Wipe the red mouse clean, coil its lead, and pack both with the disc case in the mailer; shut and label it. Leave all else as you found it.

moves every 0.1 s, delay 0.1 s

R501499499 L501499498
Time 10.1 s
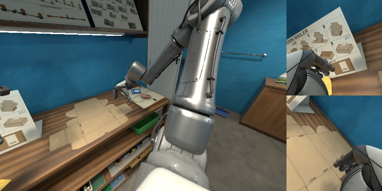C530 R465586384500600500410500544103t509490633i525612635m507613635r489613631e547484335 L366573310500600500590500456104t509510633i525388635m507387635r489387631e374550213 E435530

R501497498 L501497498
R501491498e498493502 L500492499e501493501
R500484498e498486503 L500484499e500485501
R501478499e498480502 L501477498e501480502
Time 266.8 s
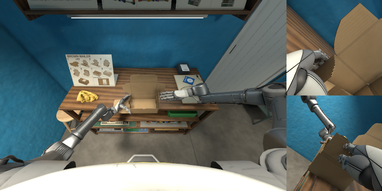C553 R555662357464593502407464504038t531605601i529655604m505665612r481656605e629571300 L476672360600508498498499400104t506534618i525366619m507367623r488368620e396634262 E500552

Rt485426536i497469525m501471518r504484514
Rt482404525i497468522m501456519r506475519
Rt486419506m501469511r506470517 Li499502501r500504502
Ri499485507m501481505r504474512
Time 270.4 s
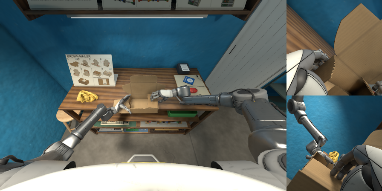C553 R524663361445584501416445500054t513515634i525586635m506587635r489587632e614587307 L476672361600508498498499400104t506533620i526367620m506368623r488368620e396634262 E500552

R497505500500500488500t501508500i500497500m500498500 Lt500494504
R497508499499500488500t500508499 Lt500494504
R497507499499500488500t500506499i500497500m500497500r500498500 Lt499494504
R497506499500500487500t500504499i500497500 Lt499495503
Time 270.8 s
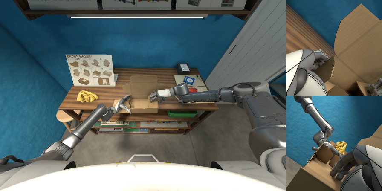C553 R524666361460592500408460501048t514520634i525584635m506585635r489582632e613581311 L476672361600508498498499400104t506533620i526367620m506368623r488368620e396634262 E500552

R497506499500500487500t500505500i500496500m500496500r500498500 Lt499495503r501505502
R497506499500500487500t500505500r500497500 Lt499495503
R498506499500499488500t499505500i500497500 Lt499494503
R499505500500499489500t499506499i500497499m500498500r500497500 Lt500494503r500504502
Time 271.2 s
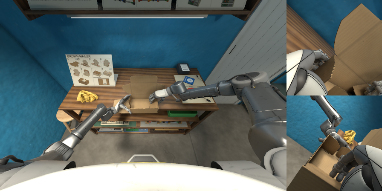C553 R524668361478597500403478501043t514522634i525580635m506582635r489579632e610573316 L476672361600508498498499400104t506533620i526367620m506368623r488368620e396634262 E500552

R500503500500500490500t499506499i500496499r500497500 Lt500494503
Rt499505499m500498500r500499500 Lt500494503
R500500499500500498500t499505499i500497500r500498500 Lt500494504
Rt499506499i500497500m500498500 Lt500494504
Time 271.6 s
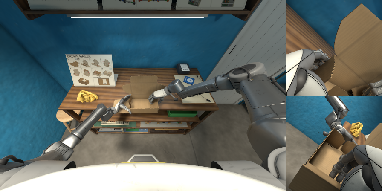C553 R525670361488599500401488501038t514524633i525578635m506580635r489577632e605567321 L477672360600508498498499400104t506534619i526367620m507368623r488368620e396634262 E500552

Rt499507499i500496500 Lt500494504
R500500500t499509499i500495500m500497500r500498499 Lt500494503
R500501500500500498500t499510498i499495499r500497499 Lt500494503
R500502499500500494500t498511498i499494499m500497499 Lt500494503
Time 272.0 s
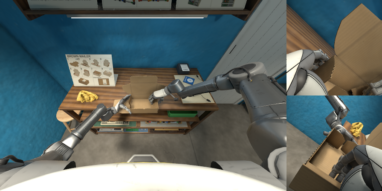C553 R525670361489599500401489501034t515526633i525576635m506578635r489576631e605567321 L476672360600508498498499400104t506534619i526367620m507368623r489368620e396634262 E500552

R500503499500500492500t498512498i499493499m500496499 Lt500494504
R500502499500500492500t498512498i500493499 Lt500494504
R500502499500500493500t498512498i500493499m500497500r500499500 Lt500494504
R500502499500500493500t498513497i500493499m500496500 Lt500494504
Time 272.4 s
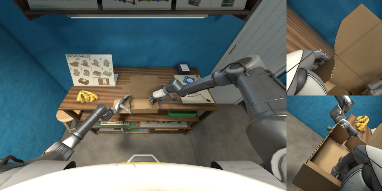C553 R526671361499600500400499501026t515531633i525572635m506574634r489574631e601562324 L476672360600508498498499400104t506533619i526367620m507368623r489368620e396634262 E500552

R499503500t497514496i499492498r500499500 Lt500494503
R498505502t497515496i499492498m500496499r500499500 Lt500494503i499501500
R498507504500500502500t497512497i500495499 Lt500494503
R497507505500500504500t496507498i500499500m500499500 Lt500494504
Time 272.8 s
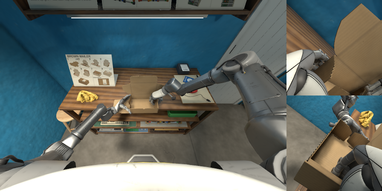C553 R526672361504600500400504501017t516534633i524566633m506570634r489572631e597559327 L476672361600508498498499400104t506533619i526368620m506368623r488368619e396634262 E500552

R496507503500500504500t498503499i500501500 Lt499494504
R496507502t500501500m500501501 Lt499494504i500501501
R496506500t500501500i500501500m500502500r500501500 Lt499495503
R496505500t500502499i500501500r500502500
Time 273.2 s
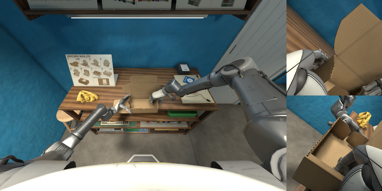C553 R525675363500600500400500501022t515530634i524568634m506570634r489572631e597565325 L476672361600508499499499400104t506533620i526367620m506368623r488368619e396634262 E500552

R496505500t500502499i500501500m500502500
R497506499i500501500m500502500r500502500
R498504499t500500501i500505501m500499501r500497501
R500502499m500498501 Lt499495503
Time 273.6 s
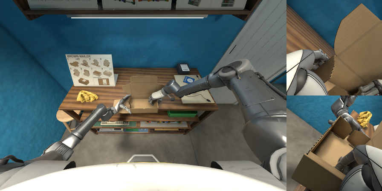C553 R524677363500600500400500501028t515526634i525570634m506572634r489574631e597567325 L476672360600508499499499400104t506533620i526367620m506368623r488368619e396634262 E500552

R501501500t500501500r500496500 Lt499495503
R502500500t501510498i500497500m500501500r500497500 Lt499495503
R503499500t503525492i499488497m500496498 Lt499495503
R503499500t504538485i498481494m500492496 Lt499495503
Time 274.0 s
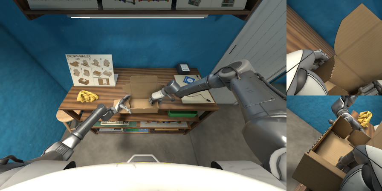C553 R525677363500600500400500501027t515528634i524572635m506572635r489571632e597567325 L476672360600508499499499400104t506533620i526368620m507368623r489368619e396634262 E500552

R502499499t504537485i498482494m500489496r500493498 Lt499495503i500501500
R499498498t503534485i499487495 Lt500494503
R497498498t502530486i500492497m500495499 Lt500494503
Rt502530487i499489497m500496500r500497499 Lt500494503
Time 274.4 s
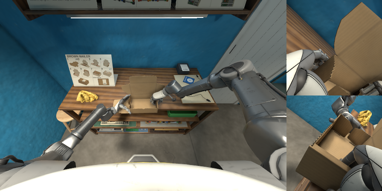C553 R527678363500600500400500501004t517540631i523560631m506562631r489564630e598567324 L476672360600508499499499400104t506534619i526368620m507368623r489368619e395634262 E500552

R497498498t502530486i499488496m500495499 Lt500494504
Rt502531485i498487495m500494498 Lt500494504
Rt502532484i498485494m500492497 Lt500494504
Rt502532484 Lt500494503
R496499499500499499500t501532484r500499500 Lt500494503
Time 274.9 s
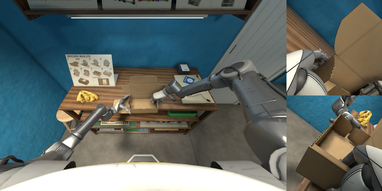C553 R527677363500600500400500501003t517540632i523560633m507561632r489562629e598567324 L476672360600508498498499400104t506533619i526368620m507368623r489368619e396634262 E500552

R496500499500500497500t501533484 Lt500494503
R496501499500500496500t501533484i499486494r500499500 Lt500494504r499505502
R496501499500500495500t501533484 Lt500494504
Rt501533484i499487495m499493497r500499500 Lt500494504
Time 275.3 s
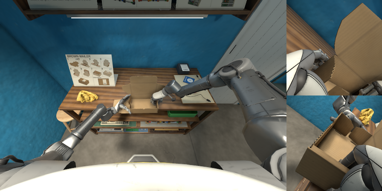C553 R527678363503600500400503501003t517540632i523559633m507560632r489562629e596565326 L476672360600508498498499400104t506533619i526368620m507368623r489368619e396634262 E500552

R497501498499500498500t500533484 Lt500494504r499504502
Rt500534484i498488495r500498500 Lt500495504
Rt500534484m500492496 Lt500495503
R498501498500499500500t500534483 Lt500495503
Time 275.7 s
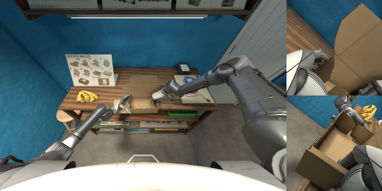C553 R527678363507600500400507502003t517539633i524559633m506560632r489561630e594564327 L476672360600508498498499400104t506533620i526368620m506368623r488368619e396634262 E500552

Rt500534483r500498500
Rt500534483m499492496 Lt500494503
R498501498500500501500t499518493i499494498m499496498r500499500 Lt500494503
R498500499500500502500t500500501i500499500m500499500r500500499 Lt500494503r500504502
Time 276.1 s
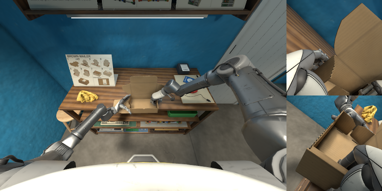C553 R527678363507600500400507501003t517540633i524559633m507560632r489560630e594564327 L476672360600508498498499400104t506533620i526368620m506368623r488368619e396634262 E500552

R498500499500500503500t500499500i500501500m500501500r500501500 Lt499494504
R499500499500500503500r500502500 Lt499494504
R500500499500500503500t500501499i500502500m500502500 Lt499494504
R500499499500500503500t500501499i500502500m500502500r500502500 Lt499495503
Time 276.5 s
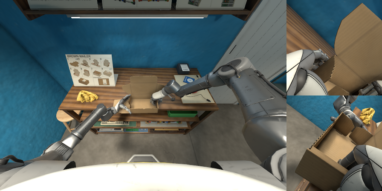C553 R527678363503600500400503501008t516536634i524560633m507560632r489561630e596565326 L476672360600508498498499400104t506533620i526368620m507368623r489368619e396634262 E500552

R500492499500500503500t500498499i500506500m501506500r500505500 Lt499495503
R500480499t499494499i500511501m500510501r500508501 Lt500495503
R500470499t499494500i501512501m500511502r500508501 Lt500495503
R501468499t499496501i501510502m499506502 Lt500495503
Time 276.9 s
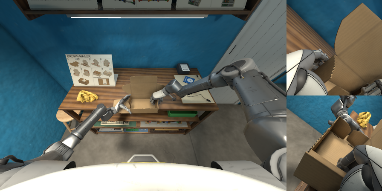C553 R527674363500600500400500501017t516533633i524567634m507567633r489567630e599564325 L476672360600508498498499400104t506533620i526368620m507368623r489368619e396634262 E500552

R500468500t500499501i500502501r500502500 Lt500495503
R501468500i500498501m500499501r500501500 Lt500495503
R500475500i500496500 Lt500495503
R500488500m500498500 Lt500495503
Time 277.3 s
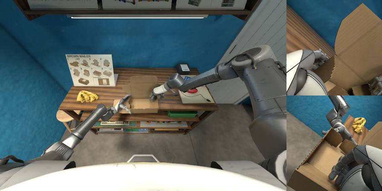C553 R527660363500600500400500501028t515529634i525574635m506573635r489572631e601552325 L476672360600508498498499400104t506533620i526368620m507368623r489368619e396634262 E500552

Rm500499500 Lt500495503
R500500499 Lt500495503
Rt500502500i500497500m500497500r500497500 Lt500495503
Rt501504500i500495500m500495500r500496500 Lt500495503r499504502
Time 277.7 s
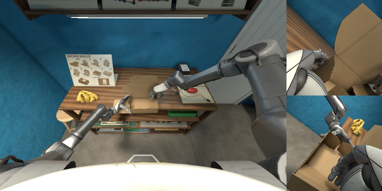C553 R527657363500600500400500501026t515529634i525572635m507572635r489573631e602549325 L476672360600508498498499400104t506533620i526368620m507368623r489368619e396634262 E500552

Ri500495500m500495500r500495500 Lt500495503
Rt500503500i500495500m500495500r500495500 Lt500495503
Rt500503501i500495500m500495500r500495500 Lt500495503
Ri500495500m500495500r500495500 Lt500495503
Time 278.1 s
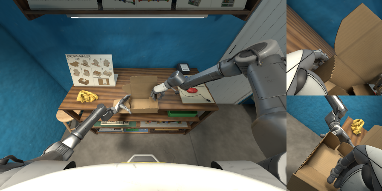C553 R527657363500600500400500501015t516533634i525566635m507566635r489566631e602549325 L476672360600508498498499400104t506533620i526368620m507368623r489368619e396634262 E500552

Rt501504500i500495500m500495500r500495500 Lt500495503
Rt501506500i500495500m500495500r500495500 Lt500495503
Rt501506500i500494500m500495500r500495500 Lt500495503
Rt501505500i500494500m500495500r500495500 Lt500495503
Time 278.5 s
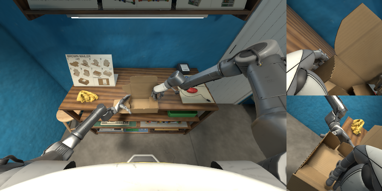C553 R527657363500600500400500501004t517539635i525559636m507559636r489560631e602549325 L476672360600508498498499400104t506533620i526368620m507368623r489368619e396634262 E500552

Rt501505500r500496500 Lt500495503
Ri500498500m500499500 Lt500495503
Rt501510496i498494497m500497498 Lt500495503
R499499500t502522490i497487494m499493496 Lt500495503
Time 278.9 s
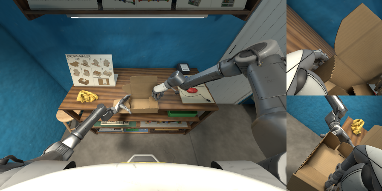C553 R527657363500600500400500501000t517543635i525555636m507555636r489556631e602549325 L476672360600508498498499400104t506533620i526368620m507368623r489368619e396634262 E500552

Rt503528487i496484492m499492496 Lt500495503
Rt502518493i497489495m500495498 Lt500495503
Rt501507498i498495498m500499500 Lt500495503
R499500499t500499500i498498499m500501501 Lt500495503
Rt500499500m500501501 Lt500495503
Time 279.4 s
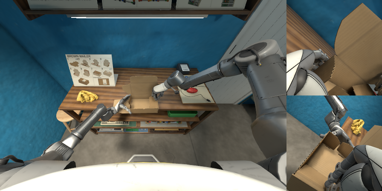C553 R527657363500600500400500501000t518548633i526556636m506552634r489556631e601549325 L476672360600508498498499400104t506533620i526368620m507368623r489368619e396634262 E500552

Ri499498499 Lt500495503
R500503500t500501499 Lt500495503
R500508500 Lt500495503
R500512499 Lt500495503
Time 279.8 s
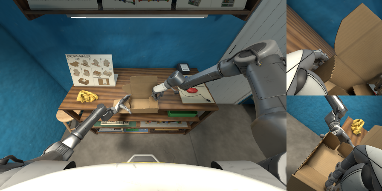C553 R526658363500600500400500501000t518545633i525556636m506553635r489556631e601550325 L476672360600508498498499400104t506533620i526368620m507368623r489368619e396634262 E500552

R500515499t501505499i499494499m500499500r500496500 Lt500495503
R500517498 Lt500494503i501501501
R501518498 Lt499493503i501502501r501505502
R501514498 Lt499493504i501503502
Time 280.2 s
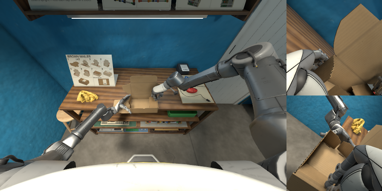C552 R526659364500600500400500501000t518545633i526555636m506553635r489553631e600551327 L476672361600508498498499400104t506532620i525367620m506367623r487367619e396634264 E500552

R501506498t501505499i498495498 Lt499492504
R502498498 Lt499495502i500502501
R502491498 Lt499496502i500501501r501504502
R502488498t500507498m500499499 Lt499498501i498500500m500505502r500501501
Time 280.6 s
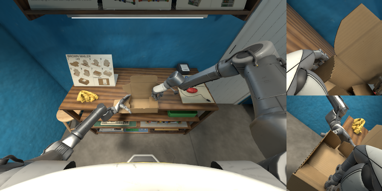C553 R526658363500600500400500501000t518545634i525553635m506553635r489552631e600550326 L477672361600508498498498400104t506533620i527368620m507368623r488368619e396634263 E500552

R501491498t501507498i499498498m500500499r500504500 Lt499497502m500504502
Rt501508498 Lt499497502r500502501
Rt501509497i499496498 Lt499497502m499503501
Rt501511496i499495497m500499499 Lt499497502
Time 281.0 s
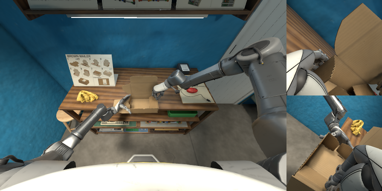C553 R527655363500600500400500501000t518544634i525553635m506553634r489554631e602548325 L476672360600508498499499400104t506534619i525368620m507368623r489367619e396634262 E500552

Rt501511496 Lt499496502r499502501
Rt501511496 Lt500496502
R501499500t500504499i499498499m500501501 Lt500496502
Rt500502500i500500499 Lt500496502
Rt500501499
Ri500501500
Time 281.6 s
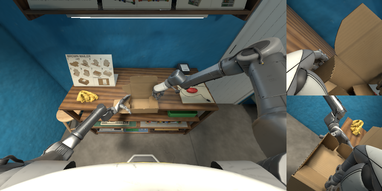C553 R527655363500600500400500501000t517544634i525553635m506553635r489556631e602548325 L476672360600508499499499400104t506534619i525368620m507368623r489368619e396634262 E500552

Rt500502499
Rt501504499i500501500
R500500499t500501499i501506502m500502500r500502500
R501500499500500502500t498490500i502514502m500513501r500511501
R501500498500500503500t496475500i502527501m500525501r500522501
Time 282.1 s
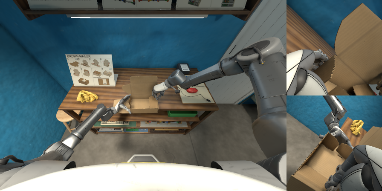C553 R527655363500600500400500501000t517543634i525554636m506554635r489556631e602548325 L476672360600508499499499400104t506534618i525368620m507368623r489368619e396634262 E500552

R501500498500500503500t495471500i501529499m500528500r500525500
R501500498500500504500t497480500i499522498m500517500 Lt500495504
R501500499500500504500i499511498m500511499r500512499
R501501499500499504500m500505500
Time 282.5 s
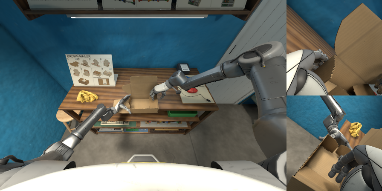C553 R527655362495600500400495501050t513516634i526584636m506582635r489581632e605551323 L476672360600508499499499400104t506534619i525368620m507368623r489368619e396634262 E500552

R500500499500499503500
R500500498500500503500t500501500i499500500
R501500498500500504500
R501500499500500504500
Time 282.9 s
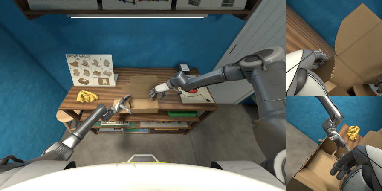C553 R527656362490599500401490500056t513514634i525587636m507587635r489587631e607554321 L476672360600508498498499400104t506533620i525368620m507368623r489368619e396634262 E500552

R501501499500500504500
R500500498500500504500
R500500498500500503500
R500500499500500503500
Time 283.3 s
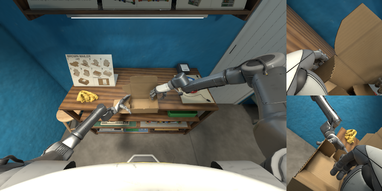C553 R527656361484599500401484500055t513515634i525587636m507587635r489587631e610558319 L476672360600508498498499400104t506533620i525368620m507368623r489368619e396634262 E500552

R501500499500500504500
R501503498500500506500i500499500
R499507499500500510500
R499512499500500513500t500501500m500499500r500499500
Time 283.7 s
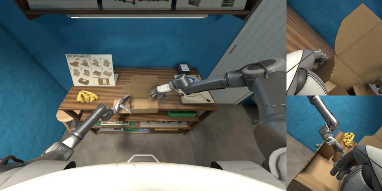C553 R527656361478598500402478500055t513515634i525587636m507587635r489587631e613562317 L476672360600508498498499400104t506533620i525368620m507368623r489368619e396634262 E500552

R499513499500500515500
R499513499500500515500
R498513499500500515500
R498512500500500510500t500501500i500499500r500498500
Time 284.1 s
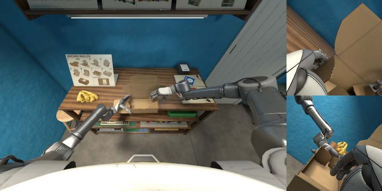C553 R526661361459591499409459499054t513516634i525586636m507586635r489587631e615577311 L476672360600508498498499400104t506533620i525368620m507368623r489368619e396634262 E500552

R498509500501500500500t500506499i500496499m500498499
R497506500501501492500t500501500i500499500m500499500r500499500
R497505499500501488500t500501500i500499500r500498500
R498504499500500488500t500510499i500494500m500497500r500496500 Lt501497502m499502501r499502501
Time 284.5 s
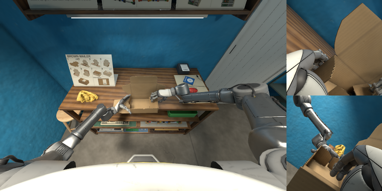C553 R525665361456590500410456500049t513519634i525583635m506585635r489585631e613582310 L476672360600508498498499400104t506533620i525368620m507368623r489368619e396634262 E500552

R499505499500499488500t500501500i500499500m500499500r500499500
R499505499500500487500t500502500i500497500m500496500r500497500
R499504499500500487500t499497500i500498500m500495500r500496500 Lt501496502
R499504500500500488500i500499500r500495500 Lt501496502
